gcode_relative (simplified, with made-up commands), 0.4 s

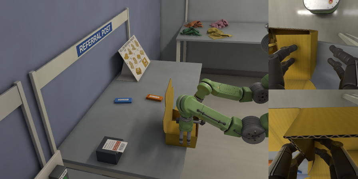R 509 -106 831, 42 1 -91, -3 100 0, 0, tips 18 -7 146, 18 5 146, -18 6 145, -18 -7 145. L 480 131 894, 1 -29 -96, -3 96 -29, 77, tips 19 47 147, 18 -46 145, -18 -55 144, -18 47 147. Base. Camera 393 1184 1763, 28 -83 -49, -96 -29 -6

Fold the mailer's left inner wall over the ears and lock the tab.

T1 G91 G1 X0.0 Y-0.4 Z-0.1
T2 G91 G1 X9.3 Y-17.8 Z1.7 A0.0 B0.0 C0.0 S81.1
T2 M100 (index) 0.0 0.1 0.4
T2 M100 (middle) 0.0 11.7 3.4
M100 (base) 0.0 -0.2 0.0
